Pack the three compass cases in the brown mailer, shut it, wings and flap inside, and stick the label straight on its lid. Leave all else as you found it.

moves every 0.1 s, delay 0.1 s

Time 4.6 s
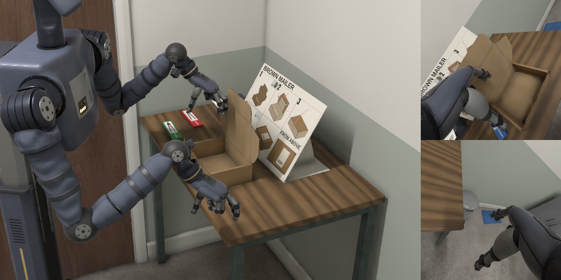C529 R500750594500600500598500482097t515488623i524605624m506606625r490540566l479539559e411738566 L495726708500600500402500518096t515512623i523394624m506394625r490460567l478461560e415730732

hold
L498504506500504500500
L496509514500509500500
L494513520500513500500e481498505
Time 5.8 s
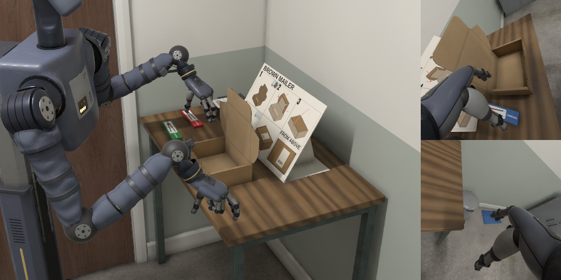C529 R500750594500600500598500482097t515488623i524605624m506606625r490540566l479539559e412739566 L487743733500600500429500570096t515512623i523394624m506394625r490460567l478461560e400724741

L494517525500517500500
L497517525501517500500
L501517524501518500500
L507517523500518500500
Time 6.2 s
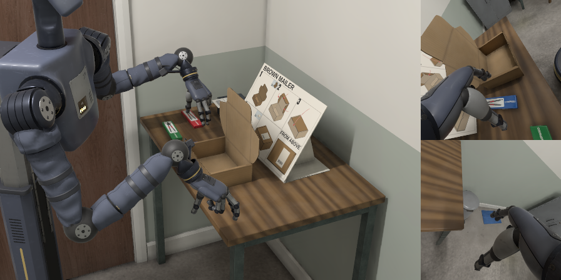C529 R500750594500600500598500482097t515488623i524605624m506606625r490540566l479539559e412739566 L486751744500600500450500587096t515512623i523394624m506394625r490460567l478461560e404719746

L512517521500517500500
L515516520500517500500
L516515519500516500500
L514512515501513500500
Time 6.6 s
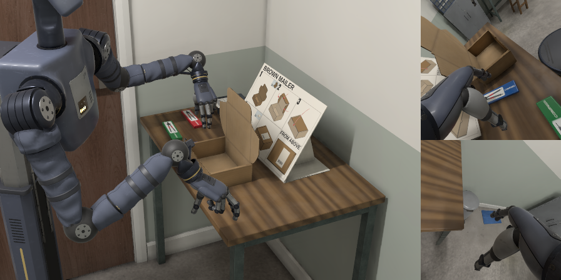C529 R500750594500600500598500482097t515488623i524605624m506606625r490540566l479539559e412739566 L491758752500600499472501596096t515512623i523394624m506394625r490460566l478461560e414715750

L510508511501510500500
L505504506
hold
hold
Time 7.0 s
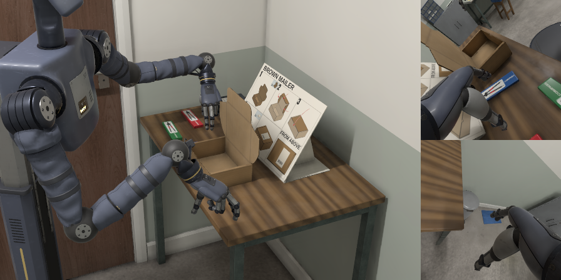C529 R500750594500600500598500482097t515488623i524605624m506606625r490540566l479539559e412739566 L495761757499600500483500599096t515512623i523394624m506394625r490460567l478461560e424711751

hold
L500509495
L500519491500499500500
L500525488500498500500
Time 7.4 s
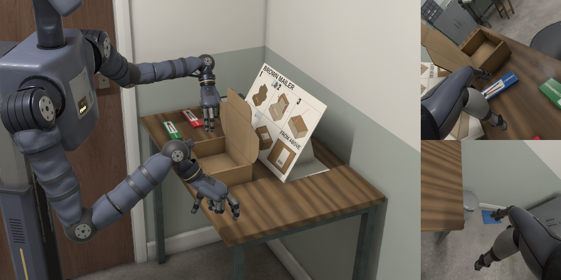C529 R500750594500600500598500482097t515488623i524605624m506606625r490540566l479539559e412739566 L495764755499600500483500598096t515512623i523394624m506394625r490460566l478461560e423711751

L500526488
L501524490500499500500
L501520493t500496501i500507501m500504500
L501517496t500488501i500515501m500512500
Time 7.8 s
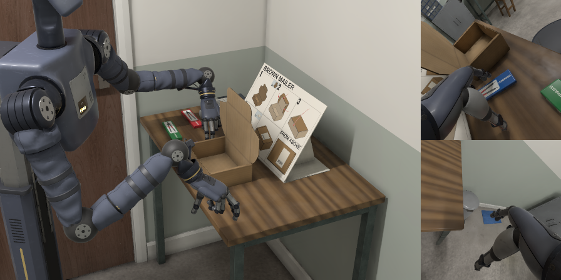C529 R500750594500600500598500482097t515488623i524605624m506606625r490540566l479539559e412739566 L495775750499600500481500598096t515511623i523397625m506395625r490460566l478461560e424716746

L500514499t500489501i500514500m500512500
L499508500t500488500i500497500m500512500
L499503500t500488500m500512500
Lt500487500m500513501
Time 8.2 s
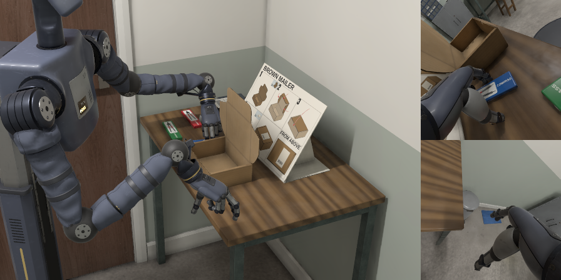C529 R500750594500600500598500482097t515488623i524605624m506606625r490540566l479539559e412739566 L495779750500600499481500598078t515498624i523403626m506406625r490460566l478461560e424717745

Lt500487500m500512500
Lt500488500m500498500
Lt500489500
L499503500500500500500
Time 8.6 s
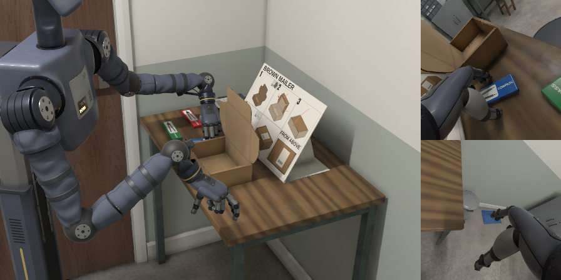C529 R500750594500600500598500482097t515488623i524605624m506606625r490540566l479539559e412739567 L495778750500600500480500598065t515486625i523400625m506413625r490460566l478461560e424717745

Lt500491500
Lt501491498i500507501m500508499r500500498l501500499
L500503498t502478495i500514502m500515498r500500497l501500497
L500503498t503468490i499520501m500521496r500500497
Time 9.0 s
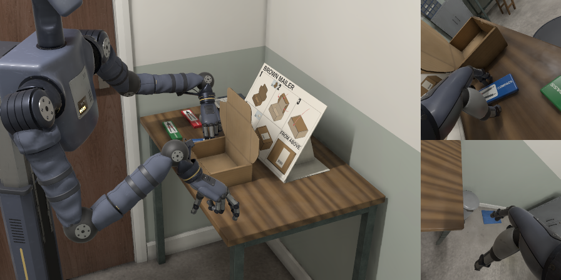C529 R500750594500600500598500482097t515488623i524605624m506606625r490540566l479539559e412739567 L495778750500600501480499598055t515480624i523404626m506416624r490460565l479461559e424717745

R500500500 Lt502473491i499519500m500516497r500500497l501500497
Li499518499m500520496r500500497
Lt500479493m500524494r500500497l500500498
Lt500477492m500527493r500500497l500500498
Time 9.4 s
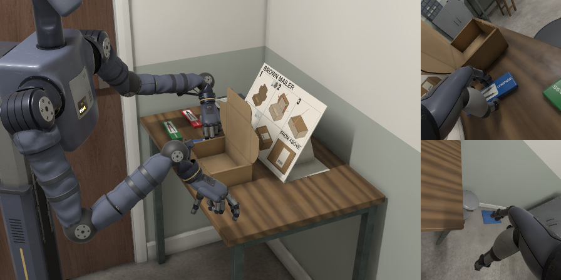C529 R500750593500600500598500482097t515488623i524605624m506606625r490540566l479539559e411739566 L496778749500600499481501598037t518469622i523417626m506418625r490460562l479461555e424717745

Lt499474491i500510499r500500497l500500498
Lt499472489m499526493r500499497l500499498
hold
hold
